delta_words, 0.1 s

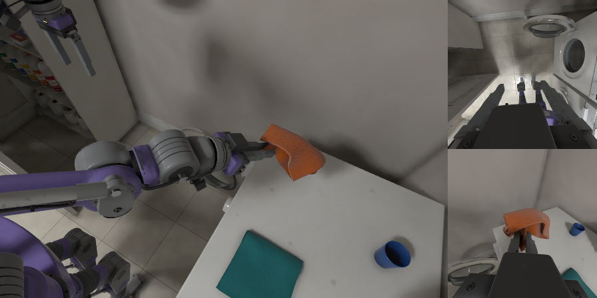R 112 463 317, 77 49 41, 47 0 -88, 11. L -373 432 558, 0 100 0, 87 0 -49, 80. Camera 1527, 3 82 57, 100 -3 0

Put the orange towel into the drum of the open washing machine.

R left 50 down 3 away 23 tipaway 2 cw 1 tipleft 1 close 5 L right 0
